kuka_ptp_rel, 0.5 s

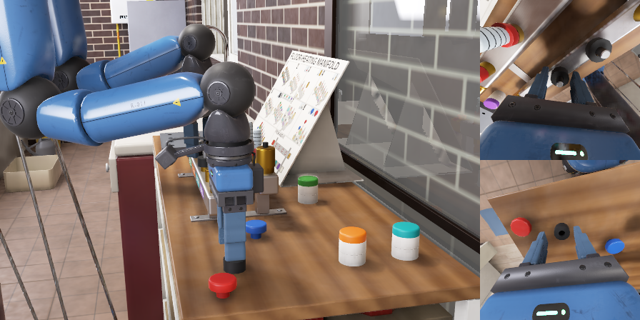R joints 28 -5 107 0 -103 -28, 366 -370 943, 0 0 -100, 1 100 0, 52. L joints -31 -1 111 0 -111 161, 373 38 989, 0 0 -100, -77 -64 0, 44. Torso joints 834. Base. Camera 245 -1114 1261, 17 95 -25, 98 -19 -2

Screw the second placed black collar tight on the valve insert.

L: PTP_REL {A1 0.02, A2 0.06, A3 -0.10, A4 0.00, A5 0.03, A6 -10.16}
L: GRIP(0.0)
